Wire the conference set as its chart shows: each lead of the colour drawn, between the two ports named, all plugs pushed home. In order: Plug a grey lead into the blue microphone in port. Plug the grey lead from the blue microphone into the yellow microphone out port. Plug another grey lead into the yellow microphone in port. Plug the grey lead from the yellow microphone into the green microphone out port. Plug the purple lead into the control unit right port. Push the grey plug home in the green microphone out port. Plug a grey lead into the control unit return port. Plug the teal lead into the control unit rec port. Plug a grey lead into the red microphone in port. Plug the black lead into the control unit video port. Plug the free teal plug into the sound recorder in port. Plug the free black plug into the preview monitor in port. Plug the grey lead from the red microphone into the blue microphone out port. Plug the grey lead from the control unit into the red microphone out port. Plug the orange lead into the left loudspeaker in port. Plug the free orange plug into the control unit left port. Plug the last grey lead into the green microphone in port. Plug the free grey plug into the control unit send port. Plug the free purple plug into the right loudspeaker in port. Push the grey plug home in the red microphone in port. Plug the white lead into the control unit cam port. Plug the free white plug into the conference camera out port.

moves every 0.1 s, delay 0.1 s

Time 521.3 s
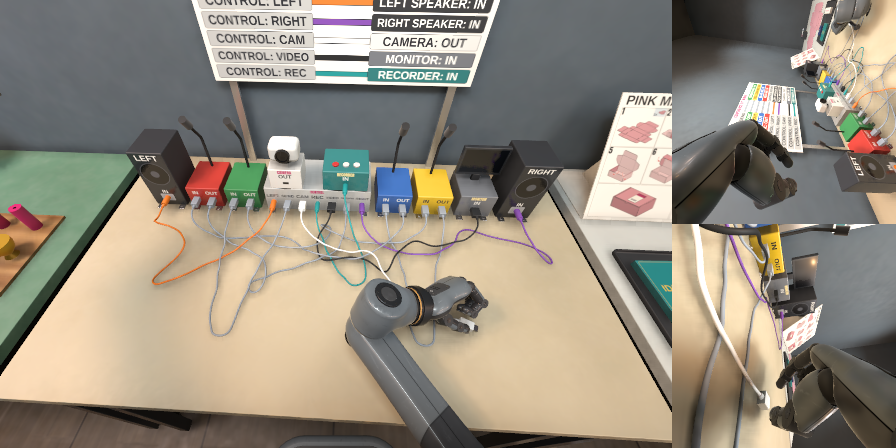C550 R563641308567568470562471573013t516526623i525567624m506544575r487541566e559623226 L369554358505568573405527482005t517469623i525438625m506456575r487460567e376525241 E500550

R500510500
R500507500
R500506500t502499500
Rt503498501
Rt504500501i500499500
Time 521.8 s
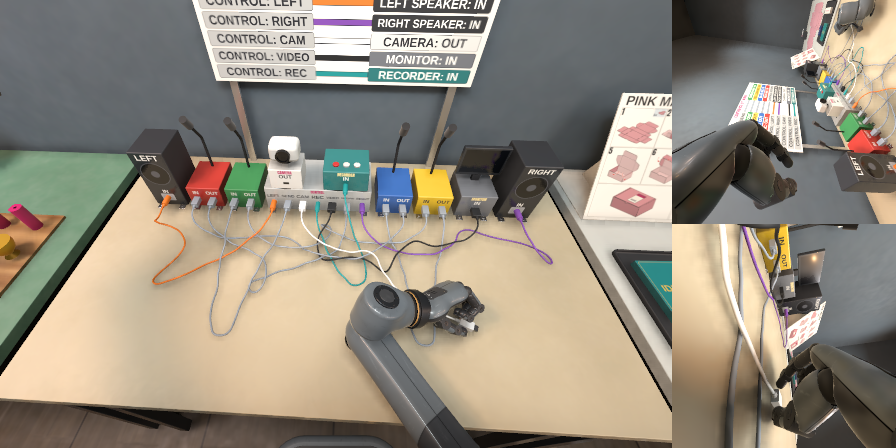C550 R563645308566568469563471572011t513528623i525567624m506544575r487541566e559623227 L369554358505568573405527482005t517469623i525438625m506456575r487460567e376525241 E500550

Rt504502501i500497500
Rt504503501
Rt504503501i500497501
Rt504504501i500497501
Rt504504500i500496500
Rt504505500i499493499
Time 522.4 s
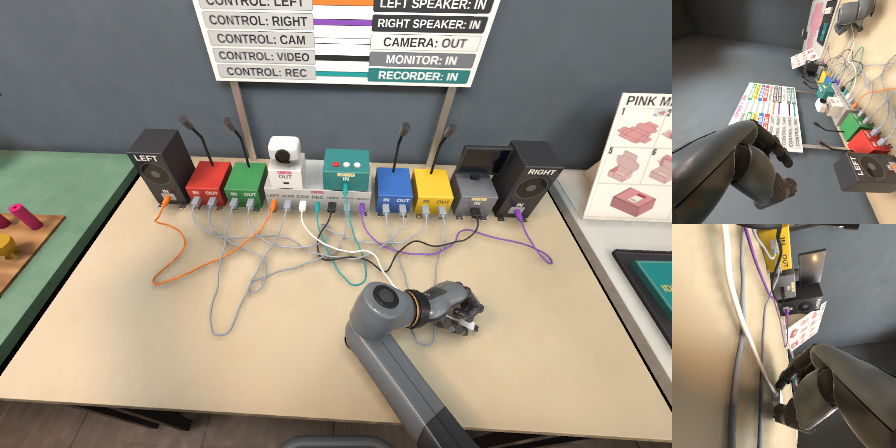C550 R563645308566568469563472572006t513531623i525563625m506544575r487541566e559623227 L369554358505568573405527482005t517469623i525438625m506456575r487460567e376525241 E500550

R502503500i500495500
Rt504510498i499491497m500500499r500500499
Rt506519493i499482492m500500497r500500497
Rt507526489i498475487
Rm500500497r500500497
